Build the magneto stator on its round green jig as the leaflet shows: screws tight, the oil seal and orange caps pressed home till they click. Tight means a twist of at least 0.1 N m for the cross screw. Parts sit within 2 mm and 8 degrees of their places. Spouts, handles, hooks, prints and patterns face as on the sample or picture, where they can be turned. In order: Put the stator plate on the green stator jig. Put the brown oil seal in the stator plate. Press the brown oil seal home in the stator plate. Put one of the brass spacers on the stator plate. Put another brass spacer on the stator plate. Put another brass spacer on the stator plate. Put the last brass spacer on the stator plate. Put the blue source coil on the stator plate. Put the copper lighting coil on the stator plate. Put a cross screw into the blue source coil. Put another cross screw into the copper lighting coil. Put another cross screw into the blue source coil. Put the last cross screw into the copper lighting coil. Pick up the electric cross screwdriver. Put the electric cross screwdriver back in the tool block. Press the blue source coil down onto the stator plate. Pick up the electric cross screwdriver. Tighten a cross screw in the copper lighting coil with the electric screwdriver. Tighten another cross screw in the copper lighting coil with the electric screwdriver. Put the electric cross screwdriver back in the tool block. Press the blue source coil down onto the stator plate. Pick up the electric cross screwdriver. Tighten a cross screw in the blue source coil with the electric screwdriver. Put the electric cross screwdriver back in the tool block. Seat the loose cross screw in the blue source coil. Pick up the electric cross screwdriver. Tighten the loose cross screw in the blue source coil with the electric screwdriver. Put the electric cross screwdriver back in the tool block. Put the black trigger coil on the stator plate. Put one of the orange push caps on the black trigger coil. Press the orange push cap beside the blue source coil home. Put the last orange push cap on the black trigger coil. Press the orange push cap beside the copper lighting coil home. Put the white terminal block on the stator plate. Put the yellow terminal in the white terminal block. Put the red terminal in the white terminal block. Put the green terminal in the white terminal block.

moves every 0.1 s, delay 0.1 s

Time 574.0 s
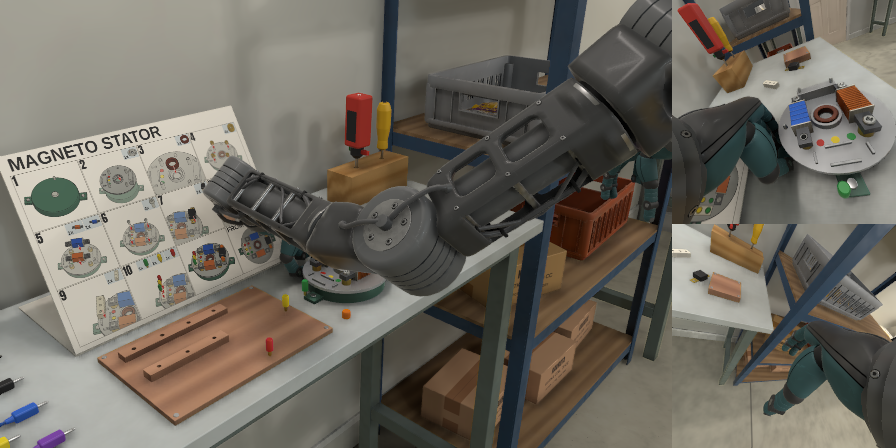C525 R624606507500600500474500597086t515496625i524597625m506598625r490540566e714538517 L486633495522597493450505413000t518465606i519445608m507457569r490460561e518579412

L498501501
L497501501
L496501502
L496500502
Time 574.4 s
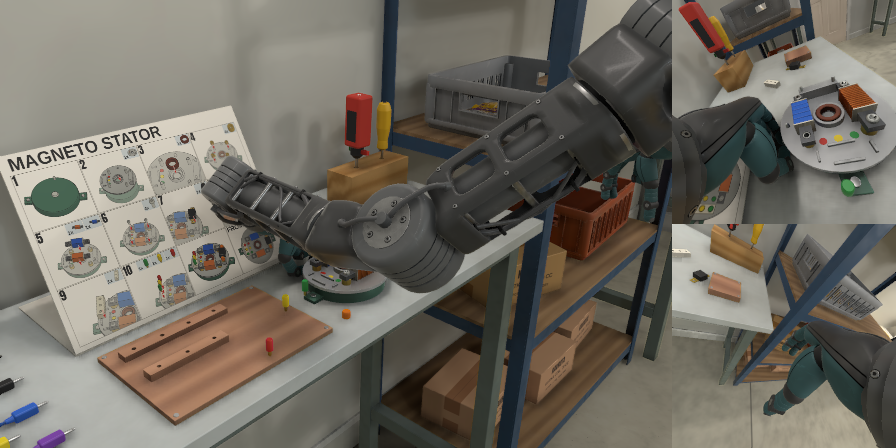C525 R624606507500600500474500597086t515496625i524597625m506598625r490540566e714538517 L485633495522597493450505413000t518465606i519446608m507457569r490460561e517579414

L498500502
L499500501
hold
hold
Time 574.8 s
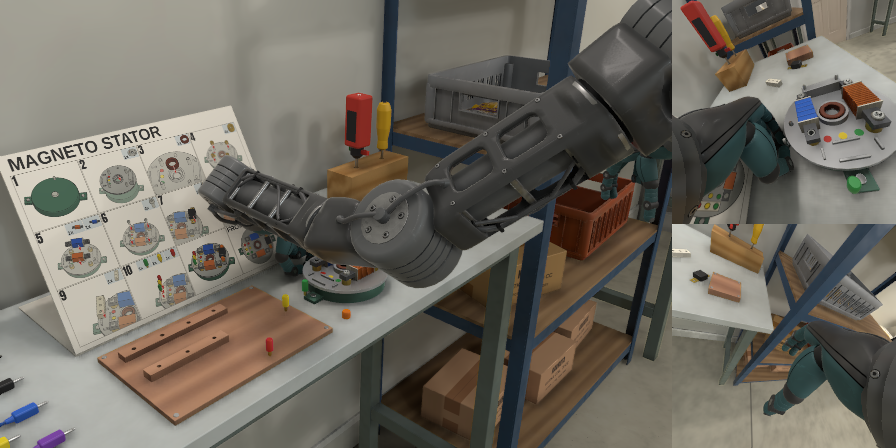C525 R624606507500600500474500597086t515496625i524597625m506598625r490540566e714538517 L484633496522597493450505413000t518465606i519446608m507457569r490460561e517578415

hold
L499500500t500499499i500501499
L499499499t500500499i500501500
Lt500502500i500498500
L500498499t500505500i499495500
Lt500506502i499492500m500500501r500500501
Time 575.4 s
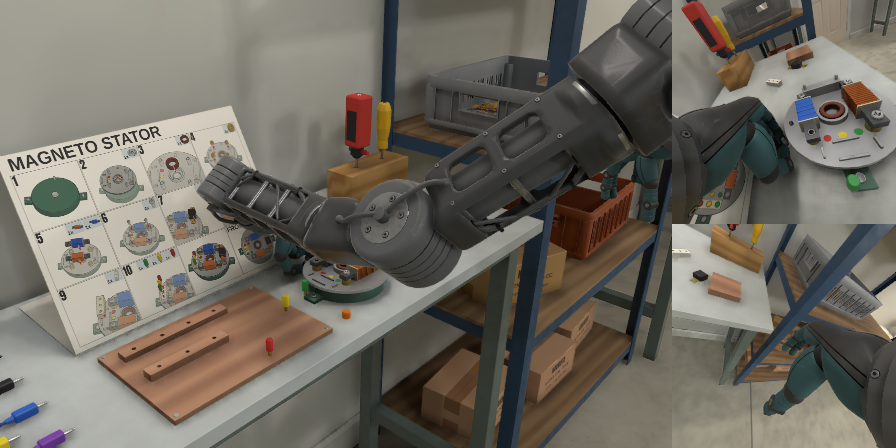C525 R624606507500600500474500597086t515496625i524597625m506598625r490540566e714538517 L483633496522597493450505413002t518467606i519444608m507457569r490460561e517578414

L500499500t500502500m500500502r500500503
L501499499r500500504
L502499499m500500502
L503500498m500500502
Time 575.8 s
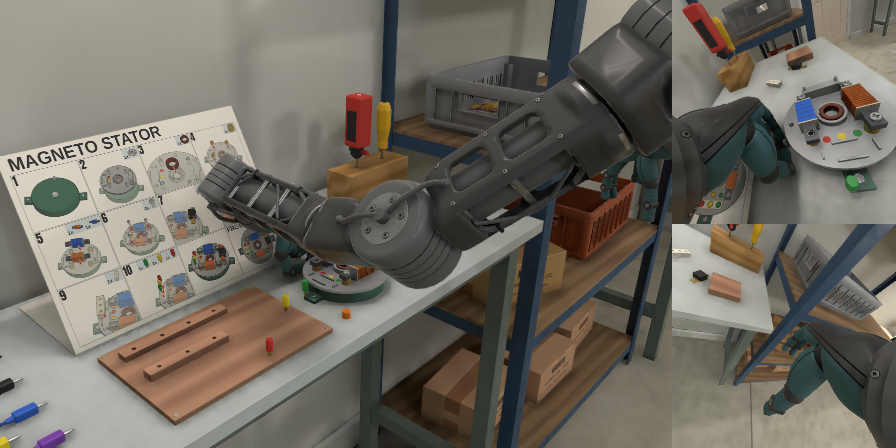C525 R624606507500600500474500597086t515496625i524597625m506598625r490540566e714538517 L484632495522597493450505413007t518469606i518438608m507457571r490460565e517578414

L503501498m500500502r500500501
L503501499m500500502
L502500499m500499502
hold
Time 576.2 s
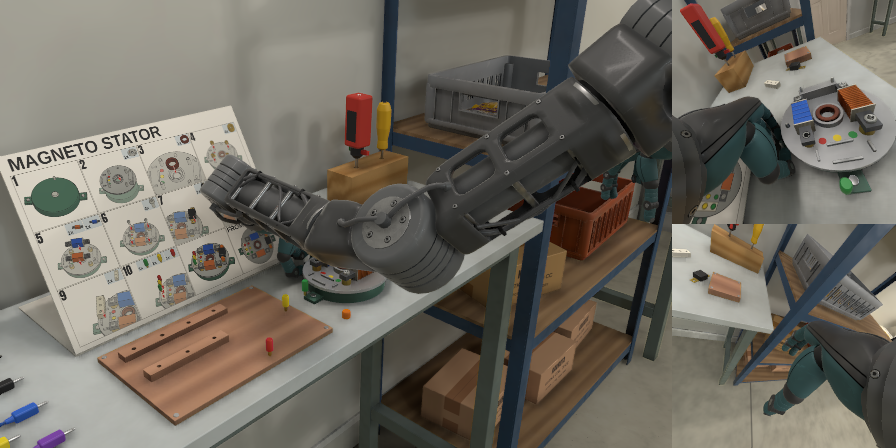C525 R624606507500600500474500597086t515496625i524597625m506598625r490540566e714538517 L485632495522597493450505413007t518469606i518437608m507457574r490460566e517579412

hold
hold
Lt500495500i501506499
hold
Li501505500
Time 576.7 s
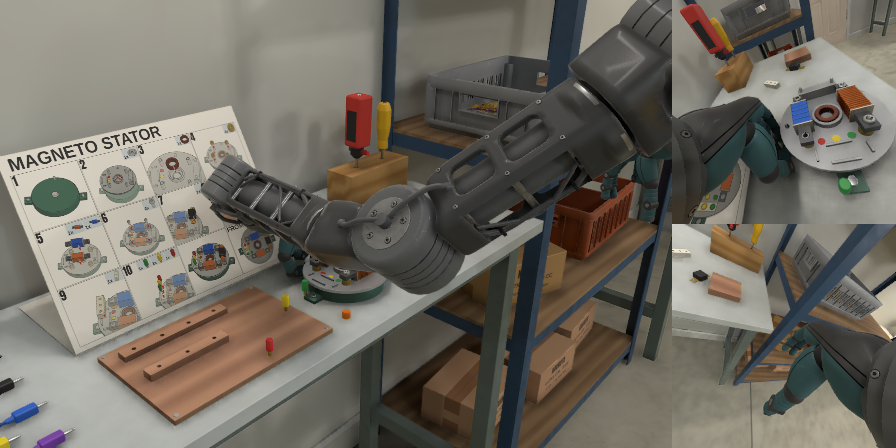C525 R624606507500600500474500597086t515496625i524597625m506598625r490540566e714538517 L485632495522597493450505413002t518466606i518442608m507456574r490460566e517579412

Li500505500
Lt500499500i500505500
Lt500503500i501505500
Lt500501499i500501499m500500499r500500499
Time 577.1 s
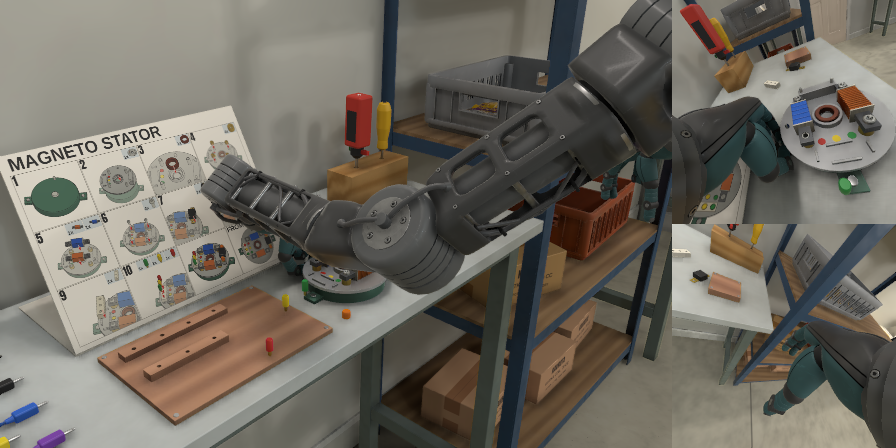C525 R624606507500600500474500597086t515496625i524597625m506598625r490540566e714538517 L485632495522597493450505413000t518465607i519447608m507456574r490460566e517579412

Li500499499m500500498r500500498
Lt500497499i500501499m500500497
Lr500500498
Lm500500498
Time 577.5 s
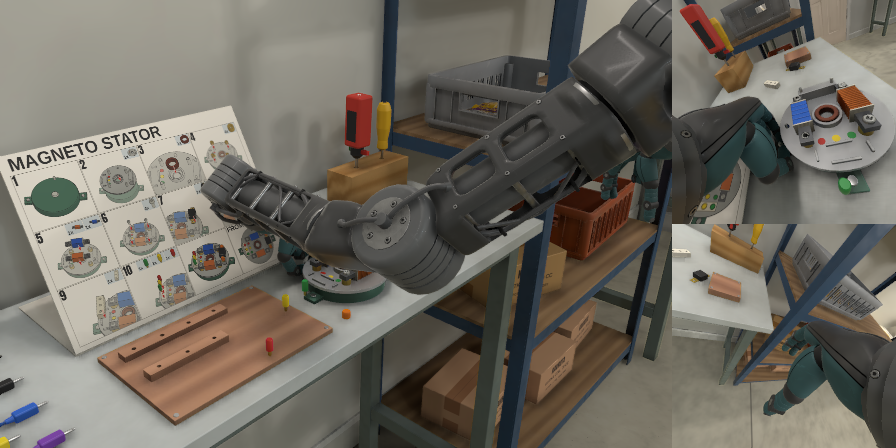C525 R624606507500600500474500597086t515496625i524597625m506598625r490540566e714538517 L485632495522597493450505413000t517464606i519447607m507456572r490460564e517579412

hold
hold
Lr500499499
hold
